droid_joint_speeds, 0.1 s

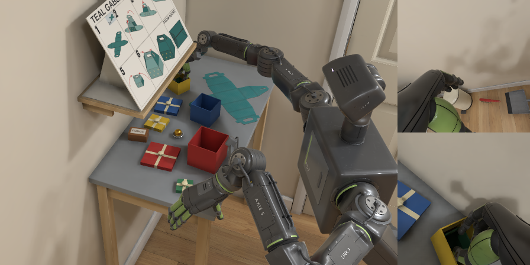R joints 70 78 -74 36 114 -53 -33, 431 -745 894, 3 6 -100, 95 -30 1, 7, tips 15 27 124, 21 63 123, 5 36 72, -9 33 67, -20 34 62. L joints 105 48 -73 117 78 -97 66, 453 168 1114, 0 0 -100, -100 0 0, 96, tips 15 12 123, 21 -106 124, 4 -106 125, -13 -107 122, -28 -104 102. Torso joints 379. Base. Camera 573 978 2086, -11 -75 -65, -99 10 5

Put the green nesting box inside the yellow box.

[0.00, 0.00, 0.00, 0.00, 0.00, 0.00, 0.00, 1.00, 0.000, 0.010, 0.000, 0.010, 0.000, 0.000, 0.000, 0.000, 0.000, 0.000, 0.000, 0.000, 0.000, 0.000, 0.000, 0.00, 0.00, 0.00, 0.00, 0.00, 0.00, 0.00, 0.00, 0.000, 0.000, 0.000, 0.000, 0.000, 0.000, 0.000, 0.000, 0.000, 0.000, 0.000, 0.000, 0.000, 0.000, 0.000, 0.000, 0.000, 0.000, 0.00]
